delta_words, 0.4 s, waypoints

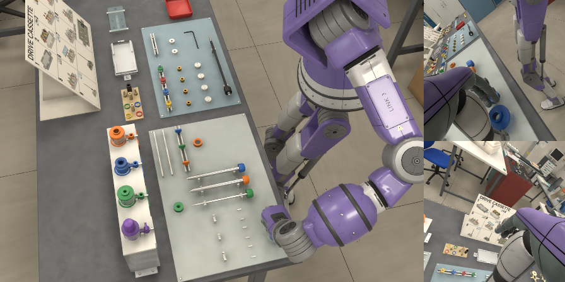R -59 661 953, 0 100 0, -99 0 11, 96, tips 15 -12 123, 21 106 124, 4 106 125, -13 107 122. L 173 1106 478, 0 100 0, 23 0 -97, 49, tips 16 -15 124, 24 -79 126, 6 -79 125, -10 -40 66. Base. Camera 1141, 0 82 57, 100 0 0

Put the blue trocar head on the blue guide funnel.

R right 0 L down 9 tipaway 0 close 1t500500500i500499500r500500500 B500500500
